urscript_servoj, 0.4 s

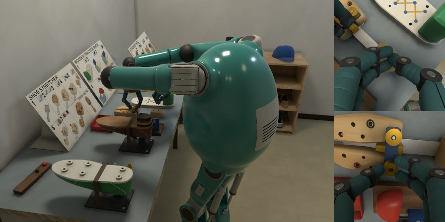R joints 86 8 -71 54 80 -86 -158, 487 85 62, -4 1 -100, -77 -64 2, 13, tips 0 -16 145, 12 15 146, -12 15 146. L joints 82 35 -85 129 -141 87 8, 380 -2 105, 55 -16 -82, -29 -96 0, 0, tips 0 6 145, 12 -3 146, -12 -3 146. Torso joints 488. Base. Camera -641 1038 834, 60 -64 -48, -73 -68 0
servoj([1.5016, 0.1383, -1.2392, 0.9362, 1.3952, -1.4942, -2.7604]) # right
rq_move(228) # right
set_thumb([0.000, -0.016, 0.145]) # right
set_index([0.012, 0.015, 0.146]) # right
set_middle([-0.012, 0.015, 0.146]) # right
servoj([1.4319, 0.6188, -1.4866, 2.2477, -2.4636, 1.5123, 0.1341]) # left
rq_move(255) # left
set_thumb([0.000, 0.006, 0.145]) # left
set_index([0.012, -0.003, 0.146]) # left
set_middle([-0.012, -0.003, 0.146]) # left
set_torso([0.488])
set_base([0.000, 0.000, 0.0000])

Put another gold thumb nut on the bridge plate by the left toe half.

servoj([1.4954, 0.1338, -1.2419, 0.9290, 1.3904, -1.4876, -2.7640]) # right
rq_move(255) # right
set_thumb([0.000, -0.011, 0.143]) # right
set_index([0.012, 0.012, 0.145]) # right
set_middle([-0.012, 0.010, 0.145]) # right
set_thumb([0.000, 0.003, 0.144]) # left
set_index([0.012, -0.001, 0.145]) # left
set_middle([-0.012, -0.001, 0.145]) # left
set_base([0.000, 0.000, -0.0003])
